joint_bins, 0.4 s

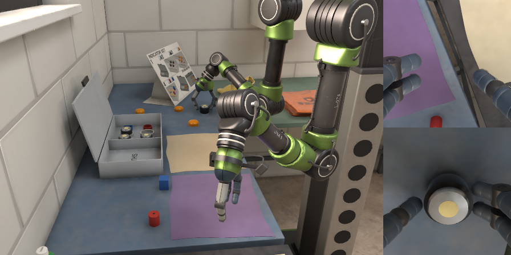R joints 59 -4 121 36 -95 126, 323 -504 31, 0 0 -100, -100 -8 0, 50, tips 0 -34 145, 12 33 147, -12 33 146. L joints 23 -4 138 -26 -100 -151, 376 397 119, 0 0 -100, 43 90 0, 52, tips 0 35 146, 12 -34 146, -12 -34 146. Torso joints 568. Base. Camera 502 1003 594, -7 -91 -41, -100 8 -1

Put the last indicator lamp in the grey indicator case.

128 128 128 128 128 128 56 128 134 127 128 123 127 128 123 128 128 128 128 128 128 128 106 128 128 128 128 128 128 128 128 128 128 128 128 128
